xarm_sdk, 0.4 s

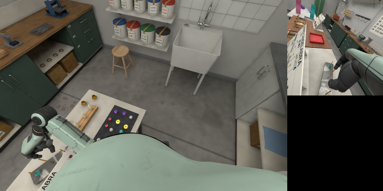R 379 418 239, -16 1 -99, -13 99 3, 24, tips 19 26 149, 20 86 150, 8 52 89, -14 49 80. Base. Camera 97 -23 953, 53 -18 -83, -32 -95 0
arm.set_servo_cartesian([379.1, 417.9, 238.8, 178.3, -9.2, -172.1])
arm.set_gripper_position(177)
arm.move_thumb(19.3, 26.3, 148.5)
arm.move_index(19.9, 86.3, 149.9)
arm.move_middle(8.2, 52.4, 89.3)
arm.move_ring(-13.5, 48.5, 79.6)
base.move(0.0, 0.0, 0.0)

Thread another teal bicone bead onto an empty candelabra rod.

arm.set_servo_cartesian([396.3, 320.2, 232.2, 178.6, -10.2, -179.5])
arm.move_thumb(19.4, 26.3, 148.5)
arm.move_index(19.8, 85.9, 149.9)
arm.move_middle(7.9, 53.0, 89.0)
arm.move_ring(-13.5, 48.6, 79.1)
base.move(0.3, 0.0, 0.0)
